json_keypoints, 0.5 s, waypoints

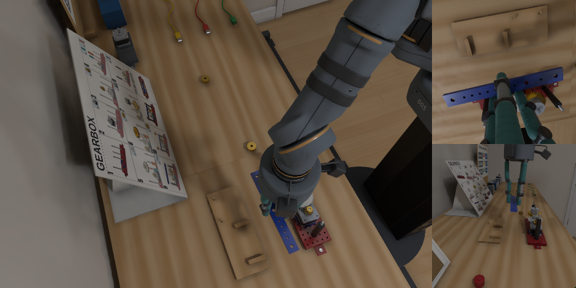R 496 43 140, 2 0 -100, 54 -84 1, 33. Base. Camera 666 251 868, -12 -48 -87, -95 32 -5
{"arm": {"points": [493.8, 42.6, 260.4, 481.5, 65.1, 140.2, 510.3, 20.5, 140.7]}, "base": [0.0, 0.0, 0.000]}

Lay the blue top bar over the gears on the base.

{"arm": {"points": [401.8, 15.3, 280.9, 397.8, 24.3, 160.9, 407.9, 7.0, 160.9]}}
